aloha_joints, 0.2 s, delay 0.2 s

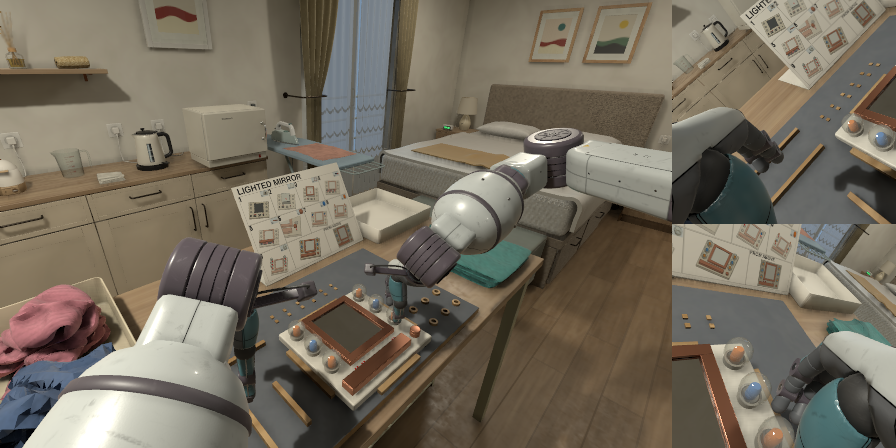R joints 111 34 -106 122 52 -105 138, 615 -100 77, 3 -2 -100, 67 -74 4, 36, tips 21 29 152, 34 86 155, 9 85 153. L joints 61 61 -32 123 58 -77 27, 649 278 171, 0 0 -100, -94 34 0, 119, tips 21 12 152, 30 -128 154, 6 -128 154. Torso joints 476. Base. Camera 259 440 599, 65 -62 -44, -68 -73 2
[1.063, 1.064, -0.554, 2.150, 1.020, -1.338, 0.466, 1.00, 0.021, 0.012, 0.152, 0.030, -0.128, 0.154, 0.006, -0.128, 0.154, 1.945, 0.596, -1.856, 2.134, 0.915, -1.833, 2.401, 0.30, 0.021, 0.029, 0.152, 0.034, 0.086, 0.155, 0.009, 0.085, 0.153, 0.476, 0.000, 0.000, 0.000]

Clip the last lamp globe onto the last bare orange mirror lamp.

[1.063, 1.064, -0.554, 2.149, 1.021, -1.337, 0.465, 1.00, 0.022, 0.012, 0.152, 0.030, -0.128, 0.154, 0.006, -0.128, 0.154, 2.049, 0.773, -1.826, 2.252, 0.978, -1.819, 2.278, 0.58, 0.021, 0.012, 0.154, 0.034, 0.103, 0.155, 0.009, 0.103, 0.155, 0.476, 0.000, 0.000, 0.000]
